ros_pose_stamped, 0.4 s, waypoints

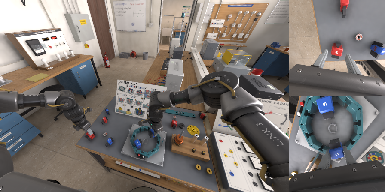R 478 21 91, 1 0 -100, 76 65 1, 38. L 400 463 81, 0 0 -100, -34 -94 0, 56. Base. Camera 134 17 691, 75 15 -65, 19 -98 0
right_pose: {position: {x: 0.4783, y: 0.0213, z: 0.0910}, orientation: {x: 0.416, y: 0.909, z: 0.002, w: 0.005}}
right_gripper: {position: 0.0377}
left_pose: {position: {x: 0.4004, y: 0.4633, z: 0.0813}, orientation: {x: -0.985, y: 0.172, z: 0.001, w: 0.001}}
left_gripper: {position: 0.0557}
base: {forward: 0.0000, left: 0.0000, turn_left: 0.000}

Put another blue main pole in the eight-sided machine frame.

right_pose: {position: {x: 0.4777, y: 0.0216, z: 0.0655}, orientation: {x: 0.417, y: 0.909, z: 0.002, w: 0.005}}
right_gripper: {position: 0.0277}
left_pose: {position: {x: 0.4001, y: 0.4632, z: 0.0815}, orientation: {x: -0.985, y: 0.172, z: 0.001, w: 0.001}}
base: {forward: 0.0001, left: 0.0000, turn_left: 0.000}
